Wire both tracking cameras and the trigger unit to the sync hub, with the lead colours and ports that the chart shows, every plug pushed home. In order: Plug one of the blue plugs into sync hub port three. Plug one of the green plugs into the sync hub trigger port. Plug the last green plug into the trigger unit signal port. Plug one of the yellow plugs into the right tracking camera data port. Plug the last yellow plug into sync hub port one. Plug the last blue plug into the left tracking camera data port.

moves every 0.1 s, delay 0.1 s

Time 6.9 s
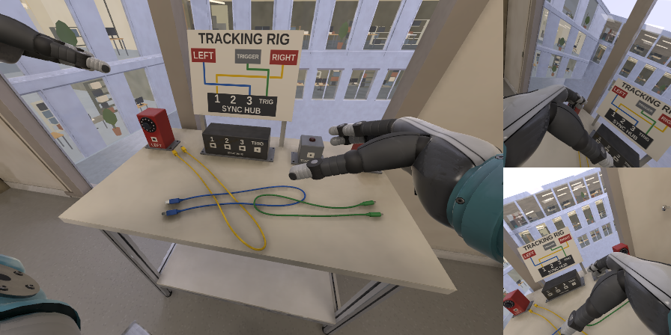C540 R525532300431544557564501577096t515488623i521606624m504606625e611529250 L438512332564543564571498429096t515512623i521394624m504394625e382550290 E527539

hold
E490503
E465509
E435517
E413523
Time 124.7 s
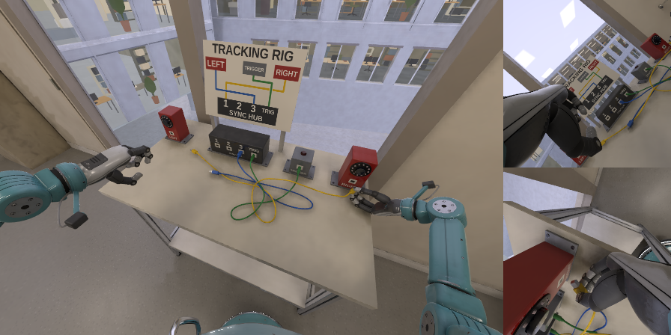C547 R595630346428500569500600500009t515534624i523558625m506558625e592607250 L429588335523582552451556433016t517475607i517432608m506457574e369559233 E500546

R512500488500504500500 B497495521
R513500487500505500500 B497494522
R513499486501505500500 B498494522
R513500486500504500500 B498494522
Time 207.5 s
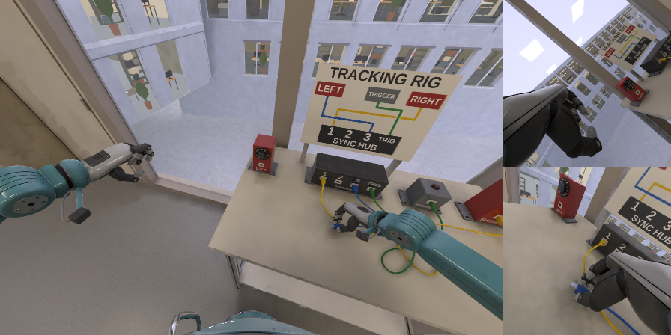C547 R575642322476597498503503600009t515534624i524557625m507557625e622587236 L429589337523582552451556433016t517475607i517432608m506457574e368553235 E500546

R490489507494515505500m499491496
R488492509494516505500t501518494m499490495
R487495510494516505500
R487497509494515505500
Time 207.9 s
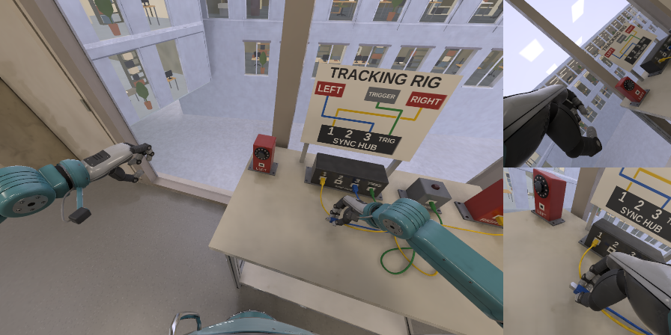C547 R571637325468595496525513596009t515533625i524557626m506557626e616594241 L429589337523582552451556433016t517475607i517432608m506457574e368554235 E500546

R487498509494515505500
R486499509494515505500
R487499509495514504500
R493499506497509503500
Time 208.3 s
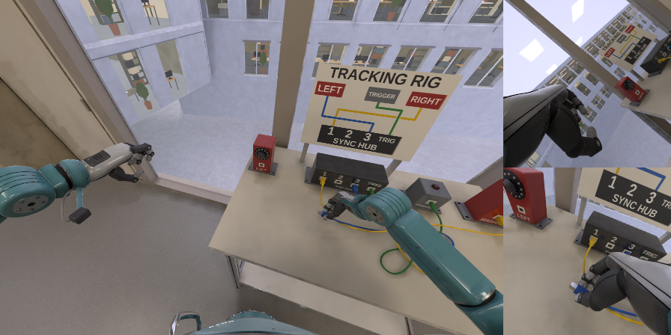C547 R564636329460591496545524586009t515533625i524557626m506557626e607600247 L429589337523582552451556433016t517475607i517432608m506457574e368554235 E500546

hold
R500500500
hold
hold
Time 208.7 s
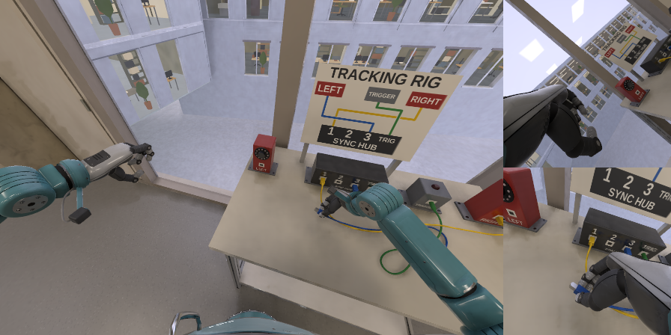C547 R563636330458591496549526583009t515533625i524557626m506557626e606600248 L429588337523582552451556433016t517475607i517432608m506457574e368553235 E500546

hold
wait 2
B501502505
B503508519
B505515536
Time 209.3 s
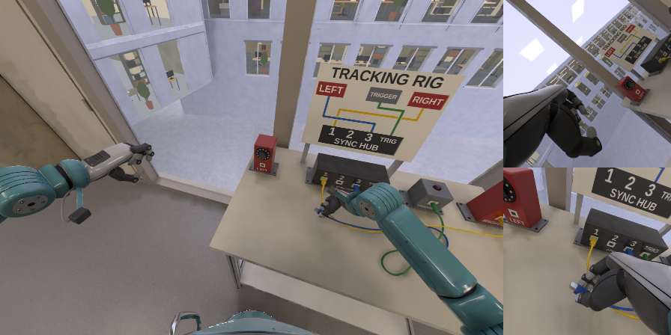C547 R563636330458590496549526583009t515533625i524557626m506557626e605600248 L429588337523582552451556433016t517475607i517432608m506457574e367554235 E500546

B507521550
B508525559
B509527563
B509526560
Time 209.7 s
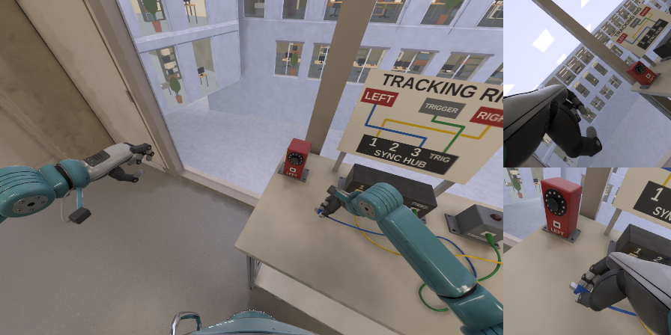C547 R563636330458591496549526583009t515533625i524557626m506557626e608600244 L429588337523582552451556433016t517475607i517432608m506457574e370553238 E500546

B507522552
B505517540
R501500499500501500500 B503510524
hold
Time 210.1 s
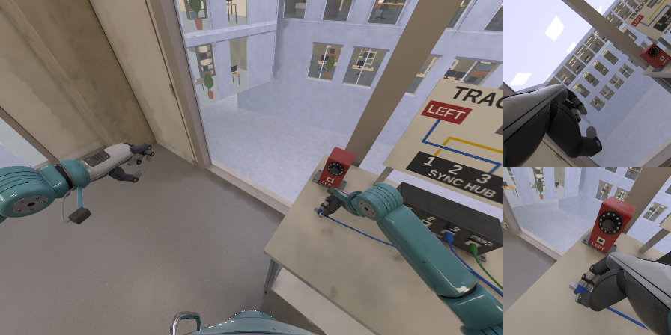C547 R563636330458591496549526583009t515533625i524557626m506557626e608600247 L429589337524582552451557433016t517475607i517432608m506457574e370553236 E500546

hold
hold
hold
hold
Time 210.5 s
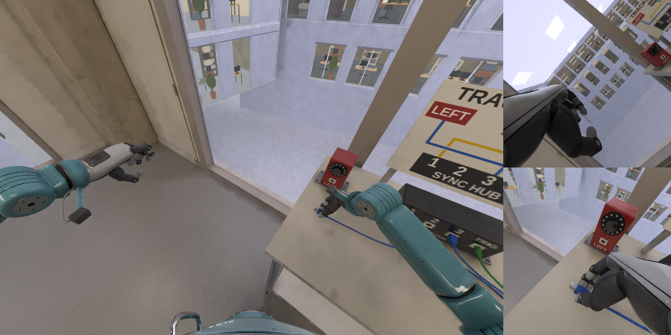C547 R563636330458591496549526583009t515533625i524557626m506557626e606600248 L429589337523582552451556433016t517475607i517432608m506457574e368553235 E500546

R500500500
hold
hold
hold
R489497511
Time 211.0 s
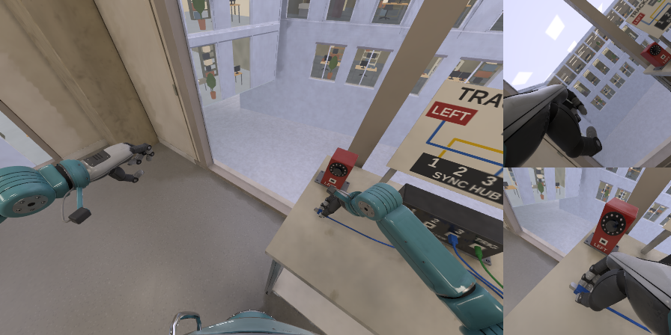C547 R563636330458591496549526583009t515533625i524557626m506557626e606600248 L429589337523582552451556433016t517475607i517432608m506457574e368553235 E500546

R479495522500501501500
R478495523499504504500
R483497518498507508500t503520493i498489496m500489495
R488498513498510512500t503523492i498488496m499488495
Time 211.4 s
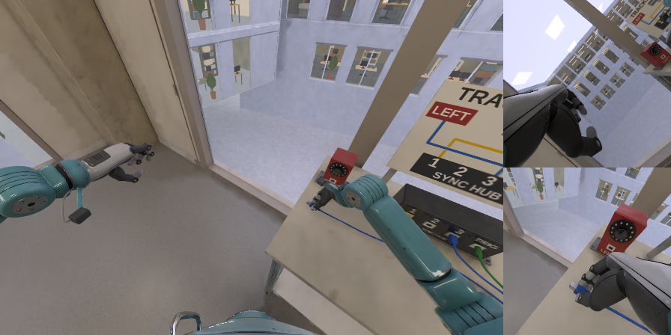C547 R557635337456590497551528581009t515533625i524557626m506557626e600602255 L429589337523582552451556433016t517475607i517432608m506457574e368554235 E500546

R492499510497511513500t503525491i497487495m499487494
R494499510497512514500t502518494i498490497m499490496
R495499510498512514500m500490495
R498500510498512514500i498490496
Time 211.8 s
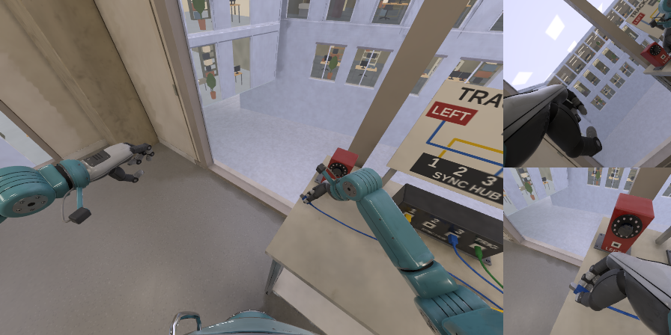C547 R551633343437578502557544570009t516533625i524557626m506557626e593605258 L429589337523582552451556433016t517475607i517432608m506457574e368553235 E500546

R501500510497512514500
R507502509497512513500
R510502507497512513500
R512503504497512514500
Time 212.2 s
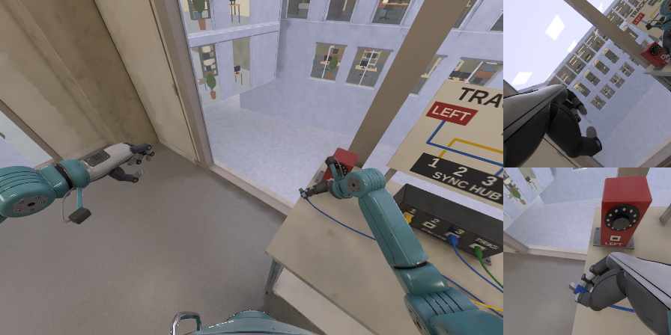C547 R552633347425566510558557559009t516533625i524557626m507557626e590606258 L429589337523582552451556433016t517475607i517432608m506457574e368553235 E500546

R513503502497512514500
R513503501497512513500
R513503500497512513500
R513504500497512514500
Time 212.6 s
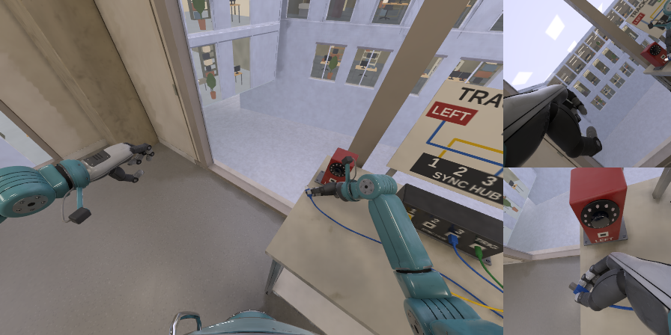C547 R557634349416550522554571545009t516533625i524557626m507557626e589607255 L429589337523582552451556433016t517475607i517432608m506457574e368553235 E500546

R513504501497512514500
R513504500497512513500
R513503501497512513500
R512503501497512514500
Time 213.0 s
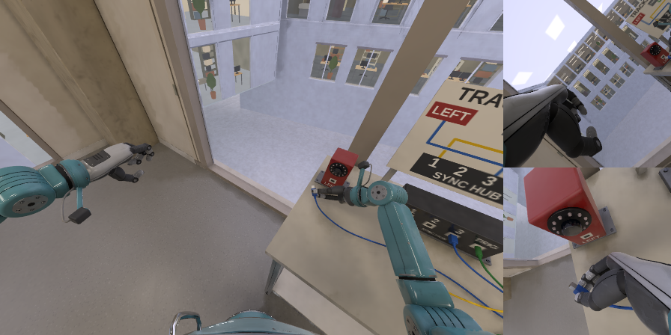C547 R563635350413532537544584531009t516533625i524557626m507557626e587609251 L429589337523582552451556433016t517475607i517432608m506457574e368553235 E500546

R511504501497512514500
R511504502497512513500
R511504503497512513500
R511504503497512514500
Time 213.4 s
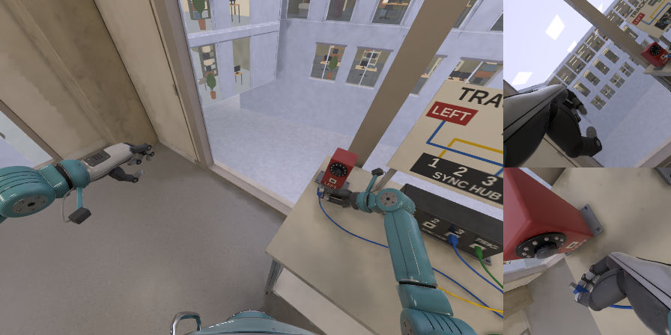C547 R568636351415518550532592521009t516533625i524557626m507557626e585610250 L429589337523582552451556433016t517475607i517432608m506457574e368553235 E500546

R511504503497512514500
R510504504497512513500
R509504505497512513500
R509505505497512514500e500500499
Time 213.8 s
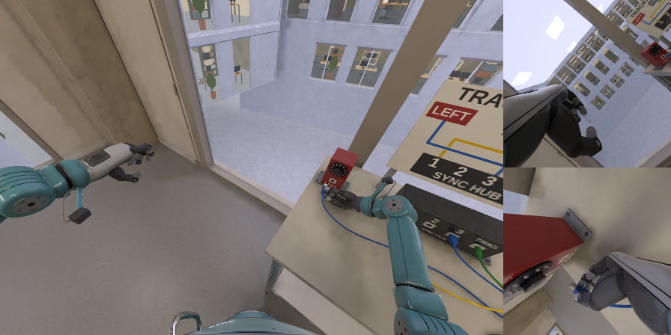C547 R573637353423504564515598512009t516533625i524557626m507557626e582611249 L429589337523582552451556433016t517475607i517432608m506457574e368553235 E500546

R509505505497512513500e505499497
R509504505497510511500e503500500
R507503505498507508500
R504502504499504504500
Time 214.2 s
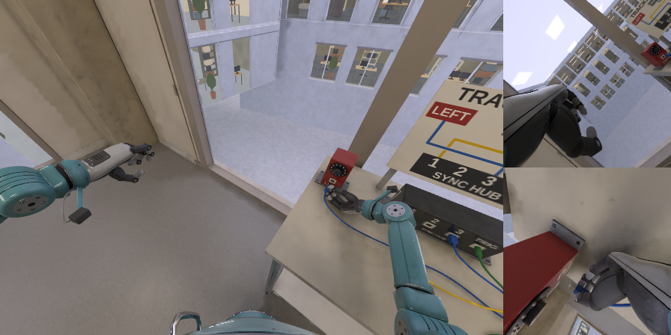C547 R577638356436493576496600506009t516533625i524557626m507557626e582611250 L429588337523582552451556433016t517475607i517432608m506457574e368553235 E500546

hold
hold
hold
hold
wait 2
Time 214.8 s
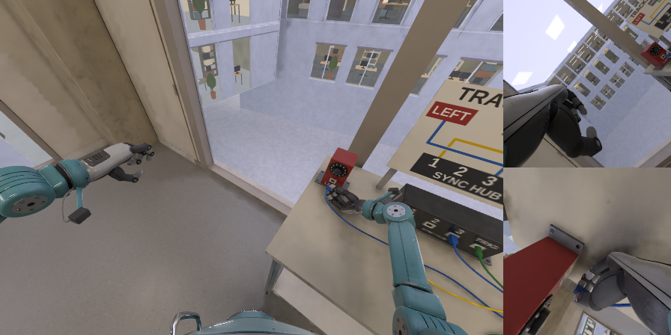C547 R578639357438492578494600506009t516533625i524557626m507557626e582611250 L429588337523582552451556433016t517475607i517432608m506457574e368553235 E500546

R499499500
Rt501518494i499491497
hold
hold
R503502504501497500500
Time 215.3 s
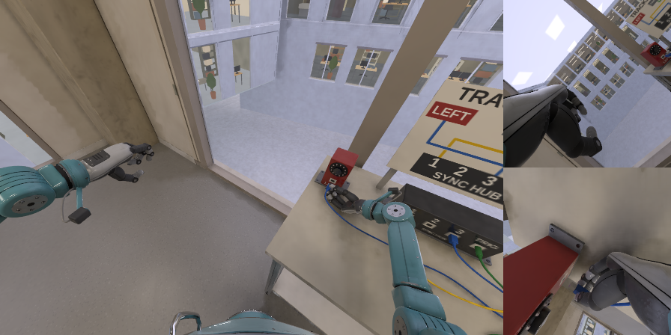C547 R578638357438492578494600506009t516533625i525557626m507557626e582611250 L429588337523582552451556433016t517475607i517432608m506457574e368553235 E500546

R506503507501495499500
R506502507
R505501505
R503500503
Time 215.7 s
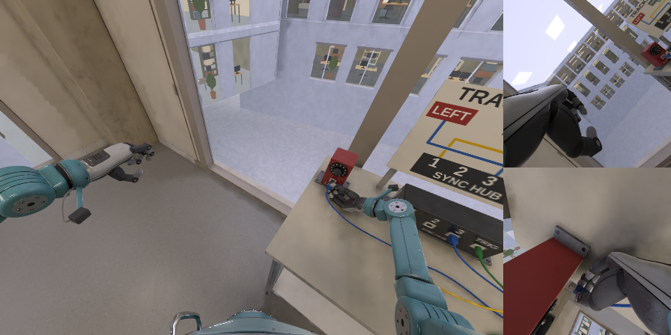C547 R580639359434492575495600506009t516533625i525557626m507557626e584610253 L429588337523582552451556433016t517475607i517432608m506456574e368553235 E500546

R503500503
R503500504
R502500504
R501500502
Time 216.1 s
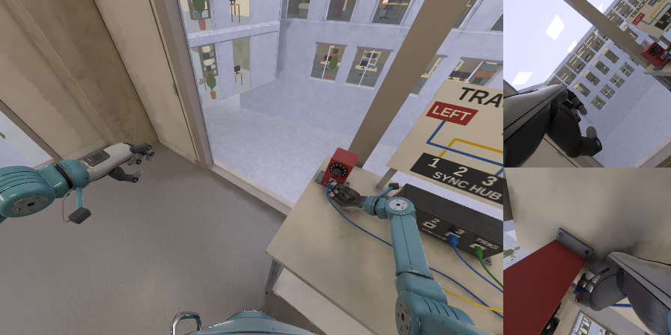C547 R581639361434492575495600506009t516533625i525557626m507557626e585609256 L429588337523582552451556433016t517475607i517432608m506457574e368553235 E500546

Rt502519493m498489495
Rt502522492i497490496m498488494
Rt503524491i497489496m498487494
R501500501t503525490i497488495
R503499503
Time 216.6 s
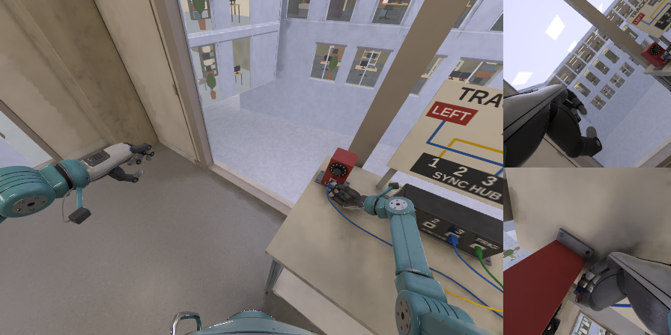C547 R581639361434492575495600506009t515533625i524557626m506557626e585609256 L429588337523582552451556433016t517475607i517432608m506457574e368553235 E500546

R504498505
R504498505
hold
hold
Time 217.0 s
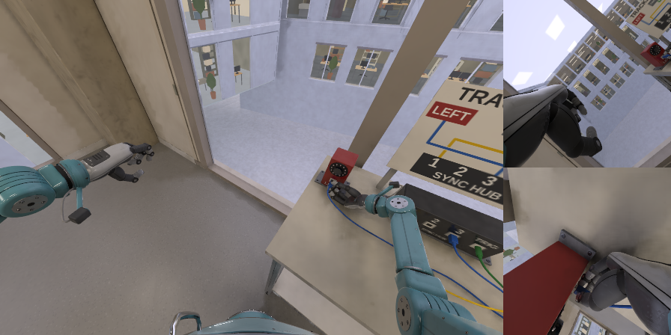C547 R582639362434492575495600506008t515534624i524557626m505557626e585608257 L429588337523582552451556433016t517475607i517432608m506456574e368553235 E500546

R501500501t503519494i498491497m500490496
R500500501t501506499i499497499m500497499
R500500501500500500500t500499500i500501500m500501500
R499500500t500499500i500501500m500501500
R493499495498504499500t500499500i500502500m500502500
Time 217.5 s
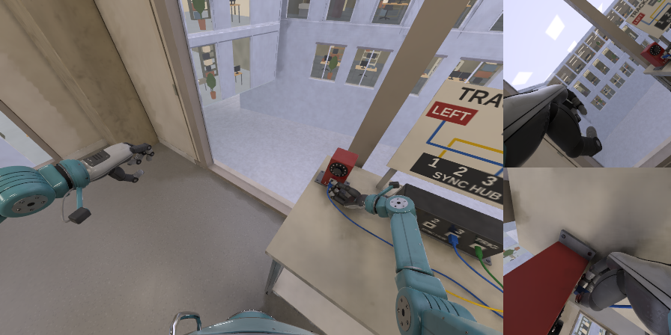C547 R582639362434492575495600506011t515532625i524558626m505558626e585608257 L429588337523582552451556433016t517475607i517432608m506457574e368553235 E500546

R486499490496509498500t500498500i500502500m500502500
R483498487496511497500t500495499i500507499m500506499e488510472
R484497488497510497500t500496499i500505499m501506499e494507474
R490498493498506499500t500499499m501504499e498504485
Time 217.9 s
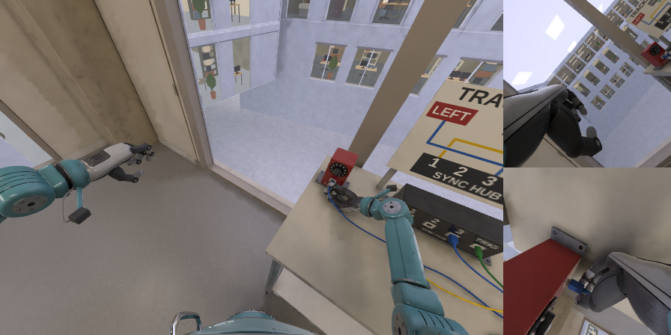C547 R578639358442497582498600502016t515530625i524561626m505561626e582611249 L429589337523582552451556433016t517475607i517432608m506457574e369553235 E500546

Rt500501500m501501500
Ri499500500m501500500
R500500500
hold
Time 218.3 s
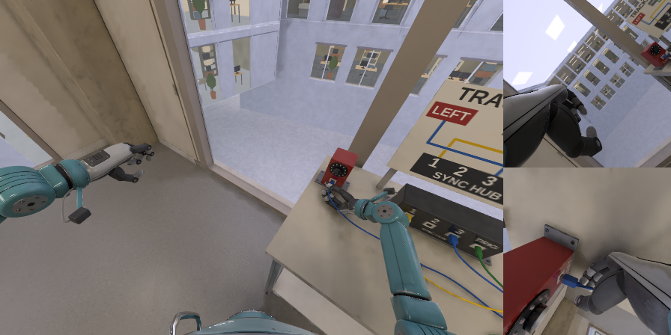C547 R575638357447500585499600500021t515529624i524564625m506564625e581612245 L429588337523582552451556433016t517475607i517432608m506457574e368553235 E500546

Rt500502500i500498500m501497500
R502500500t500505500i500496500m500495500
R503500499m500495500
R503500499t500504500i500496500m500495500
Rt500504500i500496500m500495500
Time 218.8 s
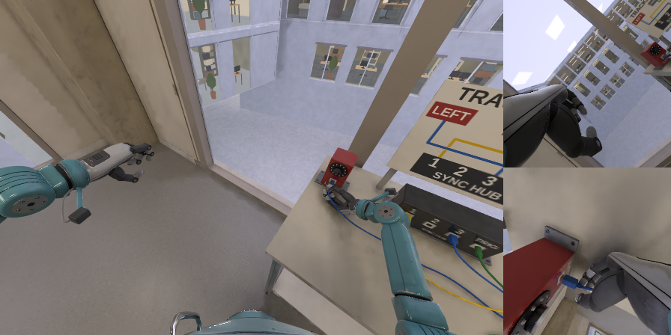C547 R576638356447499585499600500012t515533624i524560625m507559625e582612245 L429588337523582552451556433016t517475607i517432608m506457574e368553235 E500546

Rt500504500i500496500m500495500
R500500501t500504500i500496500m500494500
R500500502t500504500i500495500m500495500
R500500504t500504500i500495500
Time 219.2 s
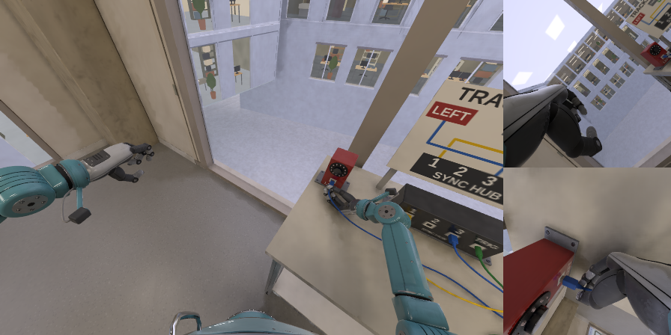C547 R576639356447499585499600500003t515537624i524557625m507553626e582612245 L429588337523582552451556433016t517475607i517432608m506457574e368553235 E500546

R502499506t500504500i500495500
R505497507t500505500i500494500m500496500
R507496508t501502499i500498499m500498499
R509496509t502509497i499494498m499495498
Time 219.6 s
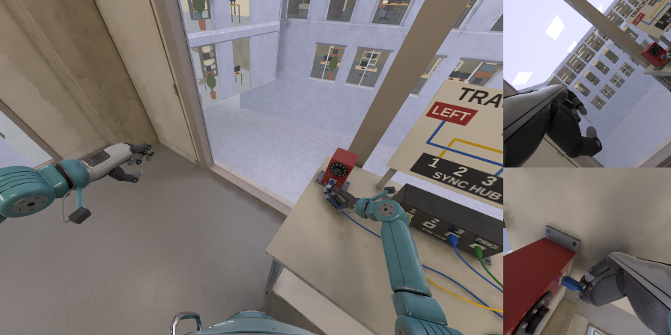C547 R576639358446500584499600499000t514538625i524553626m507549626e582612248 L429588337523582552451557433016t517475607i517432608m506457574e369553235 E500546

R510495510t503516494i498491496m499492496
R509495509t503519493i498489496m499491496
hold
hold
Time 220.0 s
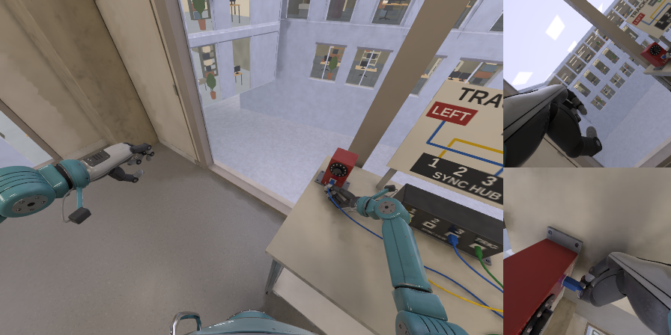C547 R577639359445501584499600499000t514540624i524553626m507547625e583611249 L429588337523582552451557433016t517475607i517432608m506457574e369553236 E500546

hold
R504497504501501500500i498491497m498494497
R500499500t502510496i499497498m499500498
R500500500501500500500t501495499i501510501m501513501
R500500500500500499500t500485501i500514500m501518501
R501499500495500493500t500483501i501516501m500515501
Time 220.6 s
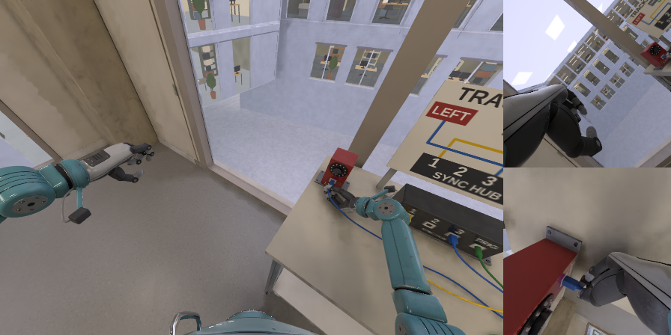C547 R576639358445500584498600499000t515539623i524556626m507553625e582611248 L429589337523582552451556433016t517475607i517432608m506457574e368553235 E500546

R502498499490500487500i499511499m499512500
R506495497489500485500t500495500i499504499
R510492492488500484500m500504500
R517487487488500484500i500499500
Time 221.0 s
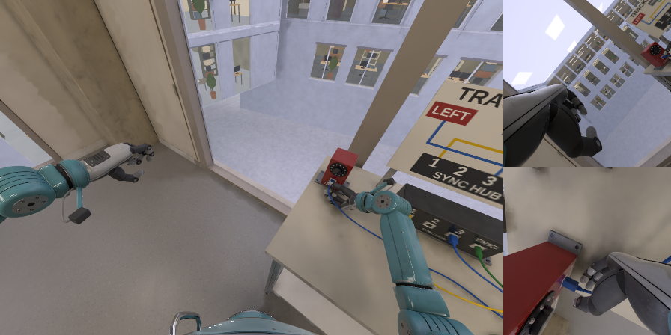C547 R578638357447518583514598488029t515525625i524569626m506567625e585610250 L429589337523582552451556433016t517475607i517432608m506457574e368553235 E500546

R522481484489500485500
R519471487493500491500
R512461489
R504457485
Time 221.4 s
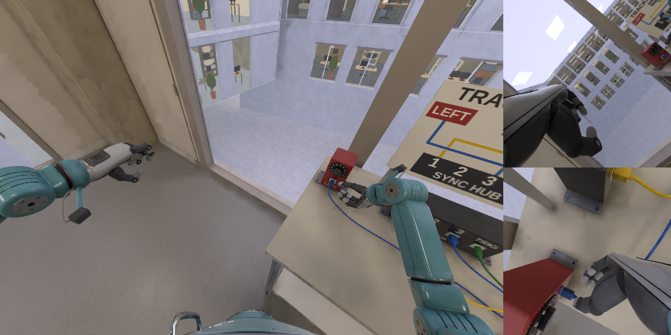C547 R586631352453540579533591474029t515525625i524568626m506568625e591608251 L429588337523582552451556433016t517475607i517432608m506457574e368553235 E500546

R498458478
R489465469e507500487
R481473464
R479480464
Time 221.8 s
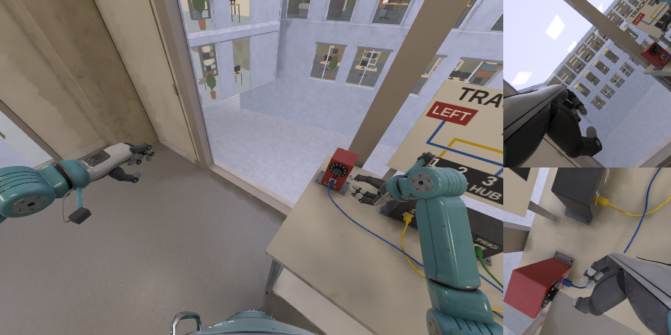C547 R585613342454541579534590473029t515525625i524568626m506568625e595607248 L429588337523582552451556433016t517475607i517432608m506457574e368553235 E500546

R481484469
R488491482
R496497494
hold
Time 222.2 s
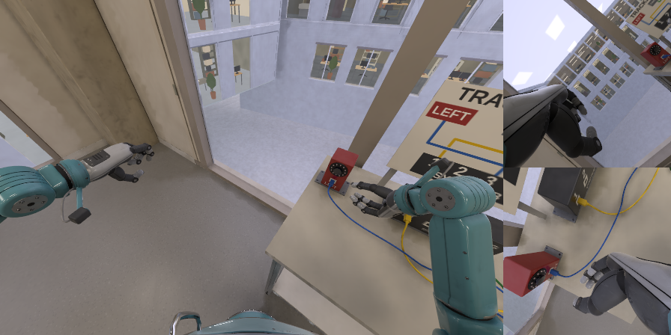C547 R578606329454540579534590473029t515525625i524568626m506568625e594608242 L429588337523582552451556433016t517475607i517432608m506457574e368553235 E500546

hold
hold
R499500500
hold
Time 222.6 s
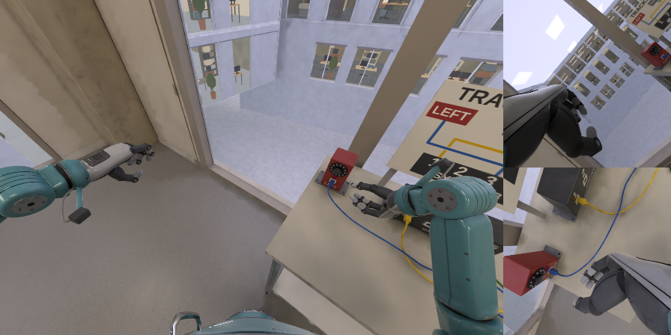C547 R578606329453540579533590473029t515525625i524568626m506568625e594608242 L429588337523582552451556433016t517475607i517432608m506457574e368553235 E500546

hold
hold
hold
hold
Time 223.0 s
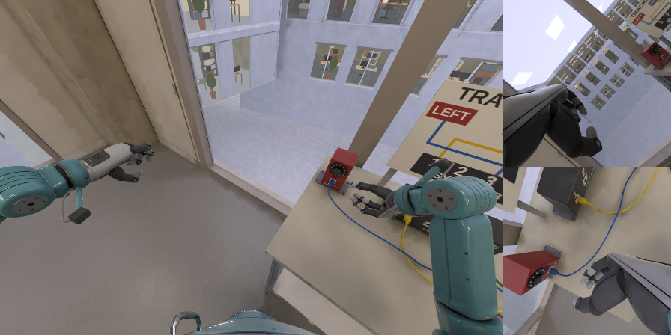C547 R578606329453540579533590473029t515525625i524568626m506568625e594608242 L429588337523582552451556433016t517475607i517432608m506457574e368553235 E500546

hold
hold
hold
hold
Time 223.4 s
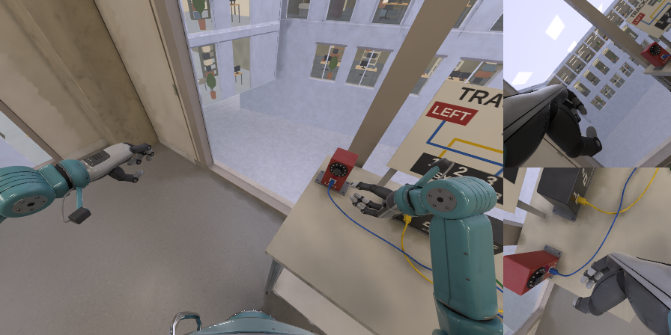C547 R578606329453540579533590473029t515525625i524568626m506568625e594608242 L429588337523582552451556433016t517475607i517432608m506457574e368553235 E500546

done
